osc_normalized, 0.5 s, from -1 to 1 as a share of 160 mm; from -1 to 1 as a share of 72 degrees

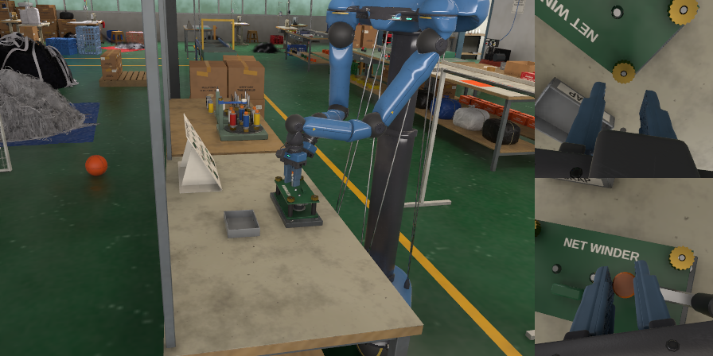R 428 -130 970, 55 -8 -83, -15 -99 0, 23. L 546 -18 978, 0 -1 -100, 1 100 -1, 36. Base. Camera 1689 1078 1621, -63 -68 -37, -74 67 3

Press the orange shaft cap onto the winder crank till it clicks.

[-0.006, 0.015, -0.043, -0.006, -0.002, 0.004, 1.00, 0.000, 0.000, 0.000, 0.000, 0.000, 0.000, 0.23, 0.000, 0.000, 0.000]
